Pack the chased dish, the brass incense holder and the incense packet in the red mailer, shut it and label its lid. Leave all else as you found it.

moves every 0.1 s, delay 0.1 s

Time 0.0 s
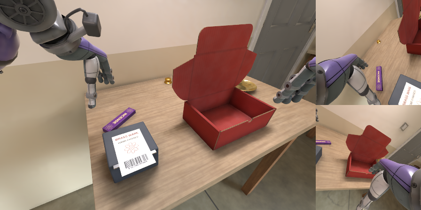C535 R563532291500600500507500600096t515488623i521606624m504606625r487607622e617485214 L467540327500600500493500400096t515512623i521394624m504394625r487393622e401523277 E504535

hold
R500498500 L500498500
R500494500e499492498 L500494500e503501502
R500488499e497484496 L500488499e504499502
R500483499e497478495 L500483499e505494501
R500479499e497475496 L500479500e505489501
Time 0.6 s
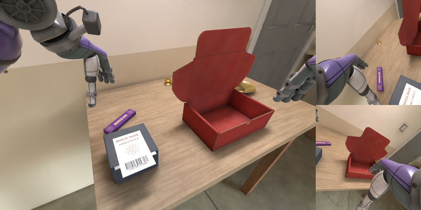C535 R563532292500600500507500600096t515488623i521606624m504606625r487607622e616485214 L467539328500600500493500400096t515512623i521394624m504394625r487393622e402526278 E504535

R500475500e496473496 L500474500e506485501
R500474500501500500500e496474495 L500474500501500500500e506484501
R500474500e496474496 L500474500501500500500e505484501
R500476500e497475497 L500477500e505483500
R500478500e497476498 L500478500e504482500
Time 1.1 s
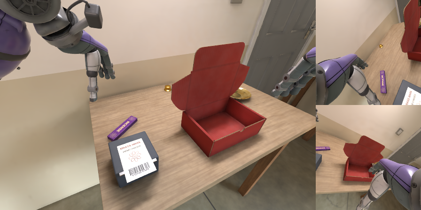C535 R563530295500600501507499600096t515488623i521606624m504606625r487607622e614483215 L467537330500600501493501400096t515512623i521394624m504394625r487393622e405530282 E504535

R500478500e497476498 L500478500e504482500
R500478500e497476498 L500478500e504483500
R500478500e497476498 L500478500e504482500
R500480500e497477498 L500480500e503482499
R500479500e497477498 L500479500e503482499
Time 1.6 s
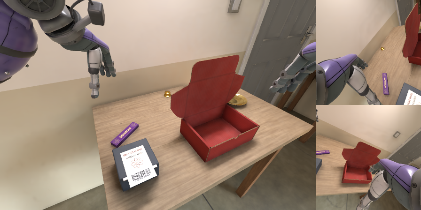C535 R564529297500600501507499600096t515488623i521606624m504606625r487607622e613482216 L467537333500600501493501400096t515512623i521394624m504394625r487393622e407532284 E504535

R500479500e498477498 L500478500e503482499
R500478500e498476498 L500478500e503482499
R500478500e497475498 L500478500e503481499
R500478500e497475498 L500478500e504481499
R500477500e497475498 L500478500e504481498
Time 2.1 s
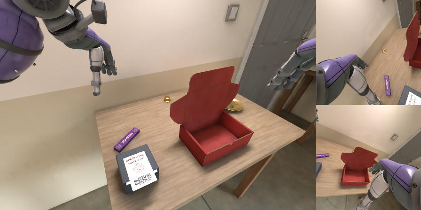C535 R564529300500600501507499600096t515488623i521606624m504606625r487607622e612481218 L468537336500600501493501400096t515512623i521394624m504394625r487393622e409533286 E504535

R500479500e497475498 L500480500e503482498
R500481500e497475498 L500480500e504483498
R500483501e497475499 L500483501e504485497
R500487501500500500500e498476501 L500488501e503487495
R501495501499500500500e499485502 L500496501499500500500e503496497
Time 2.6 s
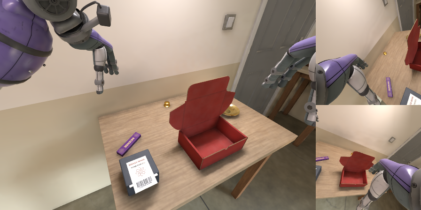C535 R564531304500600501507499600096t515488623i521606624m504606625r487607622e610479220 L468539340500600501493501400096t515512623i521394624m504394625r487393622e412536289 E504535

R500499501 L500500501e503501500
Le502504501
hold
hold
hold
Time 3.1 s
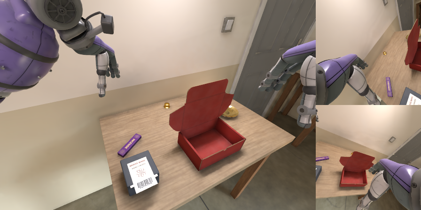C535 R564534305500600500507500600096t515488623i521606624m504606625r487607622e610478222 L468541341500600500493500400096t515512623i521394624m504394625r487393622e413539289 E504535

R501500500
R503501500
R507502501
R513504502501499500500e511515498
R519508503501498500500e517523497
R524512503501497500500e520529496
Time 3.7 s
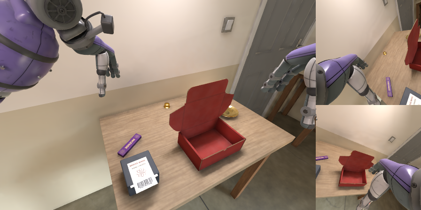C535 R567535306500600501506499600096t515488623i521606624m504606625r487607622e613481221 L468541341500600500493500400096t515512623i521394624m504394625r487393622e413538289 E504535

R527516503501497500500e522535496
R528523503501497500500e523542496
R529529503501496500500e522549496
R527535502501496499500e519554497
R523539502500495499500e515557499
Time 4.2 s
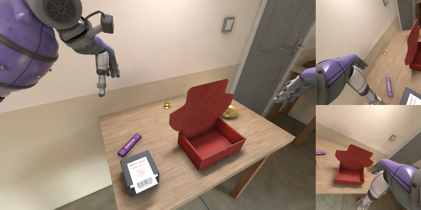C535 R580543307499600502501498600096t515488623i521606624m504606625r487607622e624502219 L468541341500600500493500400096t515512623i521394624m504394625r487393622e413538289 E504535

R518544501499495499500
R513547501499494499500
R506548501500493500500e500564501
R500547501499493500500e495562503
R494546501499493500500e491558503
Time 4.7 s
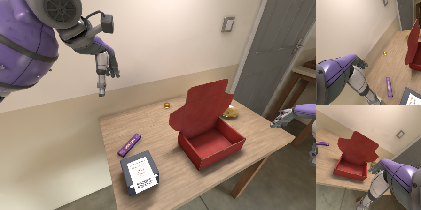C535 R590566308500600502491498600096t515488623i521606624m504606625r487607622e629534219 L468541341500600500493500400096t515512623i521394624m504394625r487393622e413538289 E504535

R489541501499493499500e488550503
R486537500499493499500e486544503
R485530501500494500500e486537503
R485527500500495500500e486533503
R487518500500496500500e488524503
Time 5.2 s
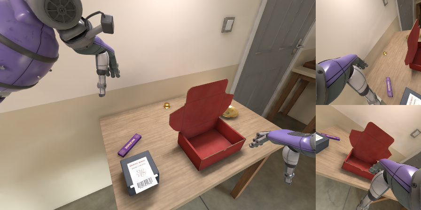C535 R584590309500600500477500597096t515488623i521606624m504606625r487607622e623560220 L468541341500600500493500400096t515512623i521394624m504394625r487393622e413538289 E504535

R490512500500497500500e491516502
R495506501500498500500e495508501
hold
R500500500
hold
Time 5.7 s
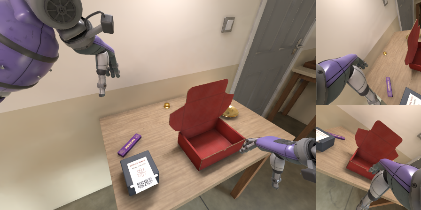C535 R580596309500600500472500596096t515488623i521606624m504606625r487607622e619568221 L468541341500600500493500400096t515512623i521394624m504394625r487393622e413538289 E504535

hold
R500499500t500504501i500497501m500496500r500496500 L491517493500503500500t500497501i500503501m500504500r500504500e480503486
Rt500509501i500491501m500491500r500491500 L482535486500506500500t500491501i500509501m500509500r500510500e465511472
Rt500511501i500489501m500488500r500488500 L476544481500508500500t500488501i500511501m500512500r500512500
Rt500512500i500488500m500488500r500488500 L476543481500508500500t500489500i500512500m500512500r500512500
Rt500512500i500489500m500488500r500488500 L477543482500508500500t500489500i500511500m500512500r500512500
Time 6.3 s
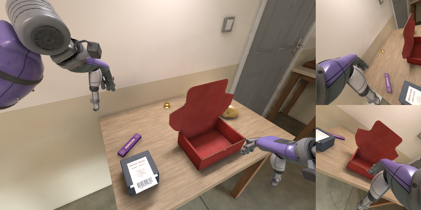C535 R580596309500600500472500596086t515496624i521597626m504598625r488598622e619568221 L462553336500600500486500401087t515504625i521403626m504402625r488402622e402543280 E504535

R500500500t500512500i500489500m500488500r500488500 L477543483500508500500t500488500i500511500m500512500r500512500
Rt500514500i500488500m500488500r500488500 L477543483499508500500t500486500i500512500m500512500r500512500
Rt500513500i500489500m500488500r500488500 L477542483499508500500t500488500i500511500m500512500r500511500
Rt500511500i500488500m500488500r500488500 L478542483500508500500t500497500i500502500m500501500r500505500
Rt500509500i500489500m500489500r500490500 L478542483500508500500t501487498i500507499m500504499r500504500
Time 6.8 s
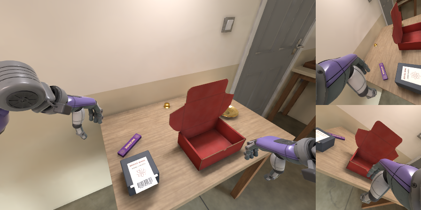C535 R580596309500600500472500596050t515515624i521580626m504580625r488580622e619568221 L450576327500600500471500404051t515486624i521420626m504420625r488420622e386546257 E504535

Rt500502500i500497500m500499500r500495500 L477543482500508500500t500499500i500503500m500503500
Rt501513498i500492499m500496499r500497500 L478540483500507500500t500498500i500503500m500502500
Rt500501500i500498500m500498500 L487524490500504500500t500489498i500508499m500506499
Rt500505499i500495499m500497499 Lt499501500i501500500m500501500
Rt501513497i500491498m500494499 Li500499500
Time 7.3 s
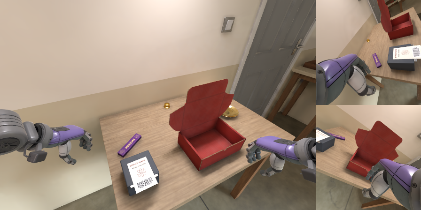C535 R580596309500600500472500596026t516528624i521567625m504570625r488570622e619568221 L439596319499600500459500409039t515479624i521426625m504424625r488424622e379539241 E504535

Rt500498500i500501500m500499500
Ri500504501
Rt499491502 L500500500
B500499503
Rm500501500 B499495513
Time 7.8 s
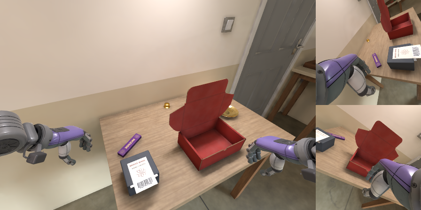C535 R580596309500600500472500596027t515526624i521568625m504568625r488570622e619568221 L439596319499600500459500409041t514481624i521425625m504425625r488424622e379539241 E504535

B499490528
B499485543
B498481556
B498478564
B498475570
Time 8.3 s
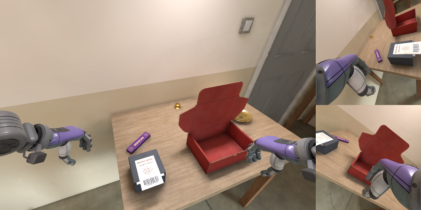C535 R580596309500600500472500596029t515525624i521569626m504569625r488570622e620568224 L439596319500600500459500409041t514481624i521425625m504425625r488424622e379539238 E504535

B498474573
B498475573
R500500500 B498476571
B498478564
B499481554
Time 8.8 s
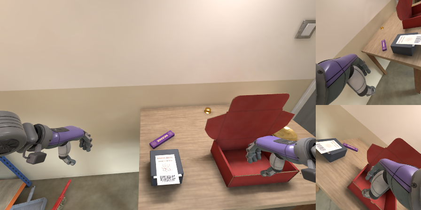C535 R580596309500600500472500596029t515525624i521569626m504569625r488570622e619568221 L439596319500600500459500409041t514481624i521425625m504425625r488424622e379538241 E504535

B499486541
B499491527
B499496512
B500498502
B501496499
